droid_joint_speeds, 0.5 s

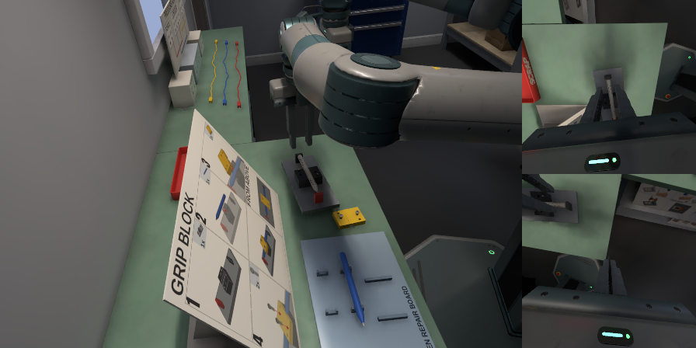R joints 100 34 -85 112 102 -97 -120, 536 -133 151, 0 0 -100, 32 -95 0, 3. L joints 102 22 -99 97 -79 85 8, 601 58 96, 0 0 -100, -91 -41 0, 30. Torso joints 603. Base. Camera 498 778 597, 22 -74 -64, -97 -21 -9

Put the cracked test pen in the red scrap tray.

[0.00, 0.00, 0.00, 0.00, 0.00, 0.00, 0.00, 1.00, -0.12, 0.00, -0.05, 0.01, -0.11, -0.08, 0.02, 0.77, 0.000, 0.000, 0.000, 0.000]
